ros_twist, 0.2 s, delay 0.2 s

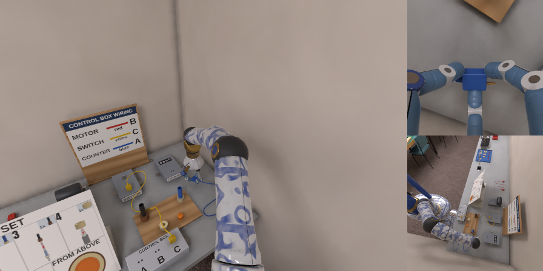R 599 -231 829, -1 -1 -100, 100 1 -1, 27, tips 0 -22 146, 18 10 147, -18 10 146. Base. Head -33 35. Camera 14 102 1546, 69 -45 -57, -55 -83 0

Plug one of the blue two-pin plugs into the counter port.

twist: {linear: {x: 0.013, y: -0.002, z: -0.056}, angular: {x: 0.00, y: 0.01, z: -0.20}}
gripper: {position: 0.012}
thumb: {thumb_x: 0.000, thumb_y: -0.008, thumb_z: 0.004}
index: {index_x: 0.016, index_y: 0.007, index_z: 0.008}
middle: {middle_x: -0.019, middle_y: 0.010, middle_z: 0.010}
cmd_vel: {linear: {x: 0.000, y: 0.000}, angular: {z: 0.00}}
head: {pan: 0.00, tilt: 0.00}
